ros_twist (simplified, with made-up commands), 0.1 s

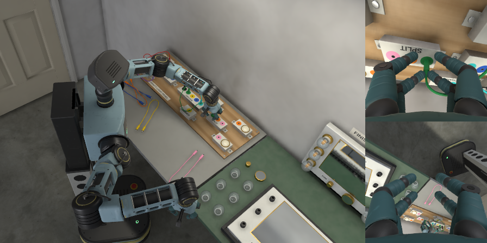R 311 -439 303, 5 12 -99, -92 40 0, 31, tips 19 -24 131, 19 24 131, -19 24 131, -19 -24 131. L 595 184 71, 21 18 -96, -66 75 0, 26, tips 19 21 131, 19 -21 131, -19 -8 128, -19 9 128. Base. Camera 137 -934 1500, 16 60 -79, 98 -17 7

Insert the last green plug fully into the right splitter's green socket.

right_twist: {linear: {x: 0.000, y: 0.000, z: 0.000}, angular: {x: 0.00, y: 0.00, z: 0.00}}
right_gripper: {position: 0.031}
right_thumb: {thumb_x: 0.000, thumb_y: 0.000, thumb_z: 0.000}
right_index: {index_x: 0.000, index_y: 0.000, index_z: 0.000}
right_middle: {middle_x: 0.000, middle_y: 0.000, middle_z: 0.000}
right_ring: {ring_x: 0.000, ring_y: 0.000, ring_z: 0.000}
left_twist: {linear: {x: 0.000, y: 0.000, z: 0.000}, angular: {x: 0.00, y: 0.00, z: 0.00}}
left_gripper: {position: 0.026}
left_thumb: {thumb_x: 0.000, thumb_y: 0.000, thumb_z: 0.000}
left_index: {index_x: 0.000, index_y: 0.000, index_z: 0.000}
left_middle: {middle_x: 0.000, middle_y: 0.000, middle_z: 0.000}
left_ring: {ring_x: 0.000, ring_y: 0.000, ring_z: 0.000}
cmd_vel: {linear: {x: 0.000, y: 0.000}, angular: {z: 0.00}}
